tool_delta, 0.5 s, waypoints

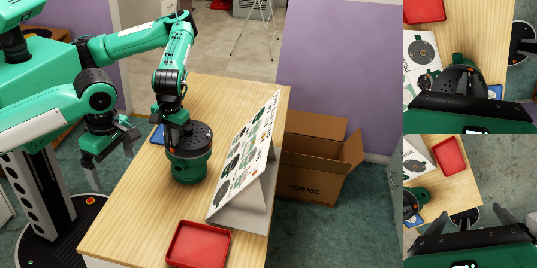R -200 553 561, 1 100 0, -45 0 -89, 110. L -88 681 816, 1 100 1, -85 0 53, 13. Base. Camera 873, 0 63 78, 100 -1 0

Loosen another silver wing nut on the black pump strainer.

R500500500 L500499501500500402487 B500500500
